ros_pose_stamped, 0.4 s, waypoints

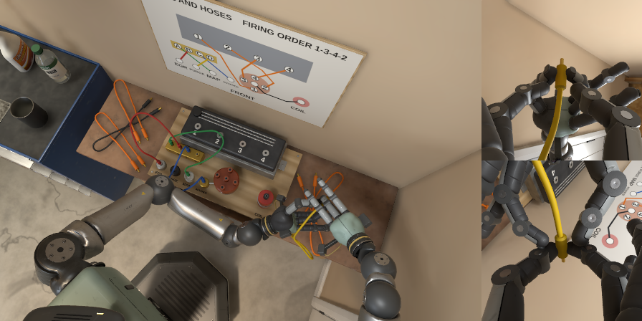R 659 -181 355, 35 75 -57, -13 64 76, 6, tips 0 -12 144, 23 78 145, 0 11 146, -23 84 143. L 638 -174 348, 76 -43 49, -13 64 76, 23, tips 0 19 143, 23 -99 132, 0 -21 143, -23 -98 133. Base. Camera 373 -121 1309, 22 20 -96, 67 -74 0
right_pose: {position: {x: 0.6590, y: -0.1814, z: 0.3554}, orientation: {x: 0.020, y: 0.885, z: 0.425, w: 0.190}}
right_gripper: {position: 0.0058}
right_thumb: {thumb_x: 0.0000, thumb_y: -0.0122, thumb_z: 0.1444}
right_index: {index_x: 0.0230, index_y: 0.0779, index_z: 0.1445}
right_middle: {middle_x: 0.0000, middle_y: 0.0113, middle_z: 0.1459}
right_ring: {ring_x: -0.0230, ring_y: 0.0844, ring_z: 0.1429}
left_pose: {position: {x: 0.6381, y: -0.1744, z: 0.3484}, orientation: {x: 0.355, y: 0.356, z: 0.232, w: 0.833}}
left_gripper: {position: 0.0228}
left_thumb: {thumb_x: 0.0000, thumb_y: 0.0190, thumb_z: 0.1433}
left_index: {index_x: 0.0230, index_y: -0.0993, index_z: 0.1322}
left_middle: {middle_x: 0.0000, middle_y: -0.0215, middle_z: 0.1432}
left_ring: {ring_x: -0.0230, ring_y: -0.0984, ring_z: 0.1329}
base: {forward: 0.0000, left: 0.0000, turn_left: 0.000}

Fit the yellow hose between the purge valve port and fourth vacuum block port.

right_pose: {position: {x: 0.6533, y: -0.1714, z: 0.3467}, orientation: {x: 0.013, y: 0.888, z: 0.421, w: 0.186}}
right_gripper: {position: 0.0000}
right_thumb: {thumb_x: 0.0000, thumb_y: 0.0077, thumb_z: 0.1345}
right_index: {index_x: 0.0230, index_y: 0.0779, index_z: 0.1444}
right_middle: {middle_x: 0.0000, middle_y: -0.0177, middle_z: 0.1293}
right_ring: {ring_x: -0.0230, ring_y: 0.0886, ring_z: 0.1400}
left_pose: {position: {x: 0.6430, y: -0.1798, z: 0.3546}, orientation: {x: 0.360, y: 0.354, z: 0.230, w: 0.832}}
left_gripper: {position: 0.0000}
left_thumb: {thumb_x: 0.0000, thumb_y: 0.0052, thumb_z: 0.1400}
left_index: {index_x: 0.0230, index_y: -0.0973, index_z: 0.1335}
left_middle: {middle_x: 0.0000, middle_y: -0.0058, middle_z: 0.1402}
left_ring: {ring_x: -0.0230, ring_y: -0.0987, ring_z: 0.1321}
base: {forward: 0.0000, left: 0.0001, turn_left: 0.000}
